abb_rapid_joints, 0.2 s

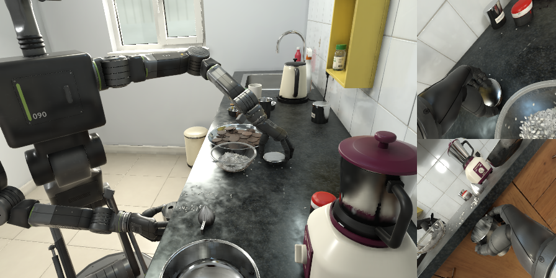R joints 11 1 -58 75 -136 -8 -127, 363 220 854, 3 100 -9, 100 -3 0, 68, tips 15 6 124, 20 88 125, 4 89 125, -13 89 121, -28 89 109. L joints 93 91 -115 92 -123 36 -129, 412 607 934, 5 2 -100, -88 -47 -5, 72, tips 15 -2 124, 22 -89 125, 4 -89 125, -13 -82 121, -28 -84 109. Torso joints 369. Camera 980 -40 1410, -76 50 -42, 57 82 -6
T_ROB_R: MoveAbsJ [10.8,1.3,-57.6,74.9,-135.6,-7.8,-127.1], vmax, fine, tool0;
T_ROB_R: g_MoveTo 67.9;
T_ROB_R: Set_thumb [14.9,5.6,124.3];
T_ROB_R: Set_index [20.3,88.0,125.4];
T_ROB_R: Set_middle [3.7,89.0,125.3];
T_ROB_R: Set_ring [-12.5,89.3,121.2];
T_ROB_R: Set_little [-27.9,89.4,109.2];
T_ROB_L: MoveAbsJ [92.7,90.9,-115.2,91.9,-123.2,35.5,-129.3], vmax, fine, tool0;
T_ROB_L: g_MoveTo 71.6;
T_ROB_L: Set_thumb [14.6,-2.2,124.4];
T_ROB_L: Set_index [21.7,-88.6,125.4];
T_ROB_L: Set_middle [4.2,-89.1,125.4];
T_ROB_L: Set_ring [-12.7,-81.9,121.5];
T_ROB_L: Set_little [-27.9,-83.7,108.9];
Set_torso [369.0];

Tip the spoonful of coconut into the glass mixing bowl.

T_ROB_R: MoveAbsJ [10.8,1.3,-57.6,75.0,-135.6,-7.7,-127.1], vmax, fine, tool0;
T_ROB_R: g_MoveTo 53.0;
T_ROB_R: Set_thumb [15.4,27.5,122.5];
T_ROB_R: Set_index [20.2,76.9,125.5];
T_ROB_R: Set_middle [4.3,83.0,124.2];
T_ROB_R: Set_ring [-12.0,86.2,121.3];
T_ROB_R: Set_little [-27.9,89.6,109.5];
T_ROB_L: MoveAbsJ [92.2,94.2,-114.6,94.8,-122.6,34.8,-133.2], vmax, fine, tool0;
T_ROB_L: g_MoveTo 57.0;
T_ROB_L: Set_thumb [16.1,-33.5,122.2];
T_ROB_L: Set_index [20.7,-70.7,124.3];
T_ROB_L: Set_middle [3.8,-80.3,124.7];
T_ROB_L: Set_ring [-12.6,-78.5,120.8];
